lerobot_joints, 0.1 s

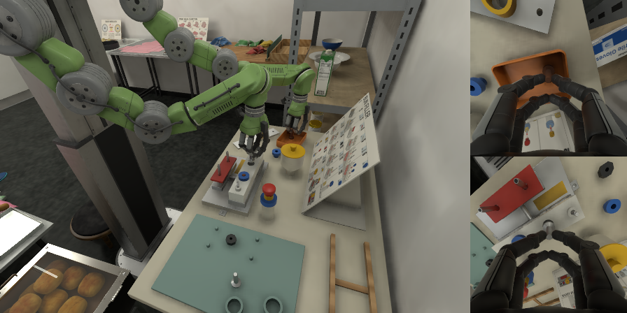R joints -34 27 10 76 121 146 95, 495 86 144, 0 0 -100, 50 87 0, 6, tips 18 -10 146, 18 13 147, -18 5 144, -18 -7 144. L joints 22 35 16 35 148 103 9, 594 409 54, 0 0 -100, 44 90 0, 7, tips 18 10 146, 18 -12 146, -18 -4 144, -18 7 144. Torso joints 795. Camera 682 -530 633, -31 72 -62, 93 35 -5
{"right_j1.pos": -34.4, "right_j2.pos": 26.6, "right_j3.pos": 9.5, "right_j4.pos": 75.9, "right_j5.pos": 121.1, "right_j6.pos": 146.4, "right_j7.pos": 95.4, "right_grip.pos": 5, "right_thumb_x.pos": 18.3, "right_thumb_y.pos": -9.6, "right_thumb_z.pos": 146.5, "right_index_x.pos": 18.4, "right_index_y.pos": 12.8, "right_index_z.pos": 146.5, "right_middle_x.pos": -18.4, "right_middle_y.pos": 5.0, "right_middle_z.pos": 144.0, "right_ring_x.pos": -18.4, "right_ring_y.pos": -6.6, "right_ring_z.pos": 143.9, "left_j1.pos": 22.4, "left_j2.pos": 35.1, "left_j3.pos": 16.1, "left_j4.pos": 34.6, "left_j5.pos": 148.0, "left_j6.pos": 103.1, "left_j7.pos": 8.9, "left_grip.pos": 5, "left_thumb_x.pos": 18.3, "left_thumb_y.pos": 10.5, "left_thumb_z.pos": 146.0, "left_index_x.pos": 18.4, "left_index_y.pos": -12.3, "left_index_z.pos": 146.0, "left_middle_x.pos": -18.4, "left_middle_y.pos": -4.1, "left_middle_z.pos": 143.8, "left_ring_x.pos": -18.4, "left_ring_y.pos": 7.2, "left_ring_z.pos": 144.0, "t1.pos": 795.4}

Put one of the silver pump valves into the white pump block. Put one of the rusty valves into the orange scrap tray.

{"right_j1.pos": -34.3, "right_j2.pos": 26.4, "right_j3.pos": 9.6, "right_j4.pos": 76.0, "right_j5.pos": 121.0, "right_j6.pos": 146.5, "right_j7.pos": 95.2, "right_grip.pos": 0, "right_thumb_x.pos": 18.3, "right_thumb_y.pos": 1.9, "right_thumb_z.pos": 141.5, "right_index_x.pos": 18.4, "right_index_y.pos": -4.1, "right_index_z.pos": 139.5, "right_middle_x.pos": -18.4, "right_middle_y.pos": -3.8, "right_middle_z.pos": 140.0, "right_ring_x.pos": -18.4, "right_ring_y.pos": 2.7, "right_ring_z.pos": 139.9, "left_j1.pos": 22.3, "left_j2.pos": 34.6, "left_j3.pos": 16.4, "left_j4.pos": 34.9, "left_j5.pos": 147.9, "left_j6.pos": 103.4, "left_j7.pos": 8.9, "left_grip.pos": 0, "left_thumb_x.pos": 18.3, "left_thumb_y.pos": 0.0, "left_thumb_z.pos": 141.2, "left_index_x.pos": 18.4, "left_index_y.pos": 3.1, "left_index_z.pos": 139.4, "left_middle_x.pos": -18.4, "left_middle_y.pos": 6.1, "left_middle_z.pos": 139.0, "left_ring_x.pos": -18.4, "left_ring_y.pos": -2.7, "left_ring_z.pos": 139.1, "t1.pos": 795.4}
